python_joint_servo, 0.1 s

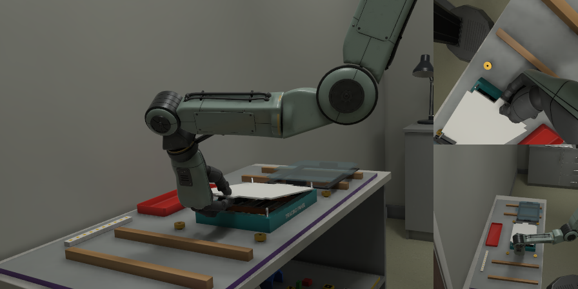R joints 4 16 77 -28 -101 -76, 499 -167 93, -33 -86 -40, 14 37 -92, 0, tips 19 48 148, 30 64 150, 7 64 148, -13 40 81. Torso joints 762. Base. Camera 271 879 370, 22 -96 -15, -97 -22 -6
arm.servo_j([0.063, 0.280, 1.346, -0.493, -1.766, -1.334])
arm.gripper.move(0.000)
arm.move_thumb(0.019, 0.048, 0.148)
arm.move_index(0.030, 0.064, 0.150)
arm.move_middle(0.007, 0.064, 0.148)
arm.move_ring(-0.013, 0.040, 0.081)
torso.move(0.762)
base.move(0.000, 0.000, 0.000)

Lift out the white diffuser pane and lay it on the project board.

arm.servo_j([0.031, 0.289, 1.316, -0.569, -1.775, -1.317])
arm.move_thumb(0.028, 0.096, 0.118)
arm.move_index(0.025, 0.038, 0.136)
arm.move_middle(0.006, 0.043, 0.135)
arm.move_ring(-0.013, 0.040, 0.080)
